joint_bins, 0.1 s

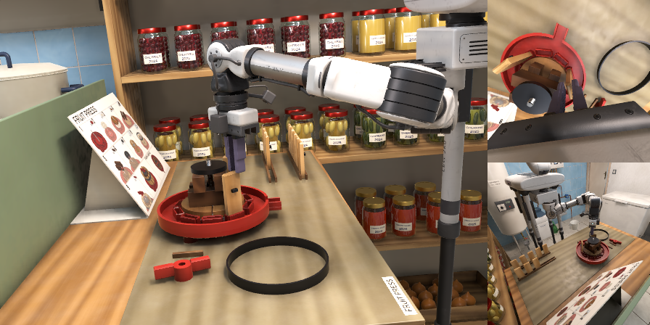R joints -68 103 75 109 73 99 100, 682 92 154, 1 0 -100, -60 80 -1, 14. Torso joints 620. Base. Camera 669 1052 432, 0 -96 -27, -100 2 -8

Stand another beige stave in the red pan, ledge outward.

130 132 124 132 121 128 112 65 128 128 128 128
